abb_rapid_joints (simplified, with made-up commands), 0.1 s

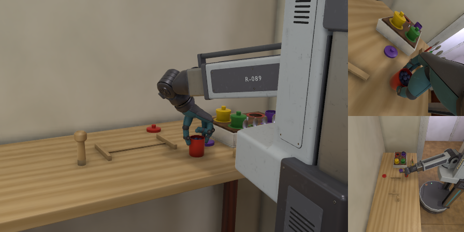R joints -28 79 43 -35 -91 111, 539 138 53, 1 0 -100, 19 -98 0, 46, tips 15 15 122, 24 76 123, 6 76 123, -9 31 75, -17 31 66. Torso joints 713. Base. Camera -598 592 464, 92 -30 -26, -31 -95 2
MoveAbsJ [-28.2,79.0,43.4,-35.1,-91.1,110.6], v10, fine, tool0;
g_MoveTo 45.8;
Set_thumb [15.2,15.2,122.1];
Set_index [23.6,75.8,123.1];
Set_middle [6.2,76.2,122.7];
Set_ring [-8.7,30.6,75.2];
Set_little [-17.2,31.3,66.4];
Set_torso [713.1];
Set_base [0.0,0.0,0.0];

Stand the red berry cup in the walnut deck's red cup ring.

g_MoveTo 30.4;
Set_thumb [16.1,27.8,119.8];
Set_index [22.7,66.8,122.2];
Set_middle [6.2,67.8,120.9];
Set_ring [-8.7,29.6,71.1];
Set_little [-15.7,30.7,63.5];
Set_base [0.2,0.0,0.0];
